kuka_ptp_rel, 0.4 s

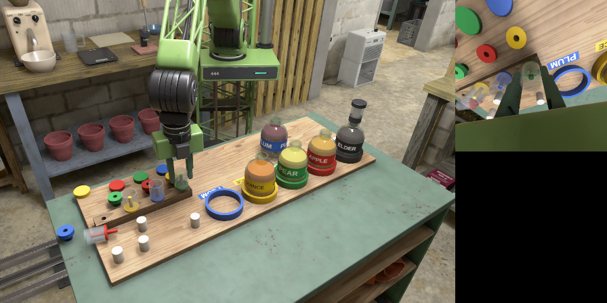R joints 12 49 86 1 46 -31, 951 -190 71, 1 1 -100, -31 95 1, 34. Torso joints 649. Base. Camera 1640 -140 638, -81 8 -58, 8 100 2

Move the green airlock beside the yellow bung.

PTP_REL {A1 0.00, A2 0.43, A3 0.25, A4 0.01, A5 -0.68, A6 -0.02}
GRIP(0.3)
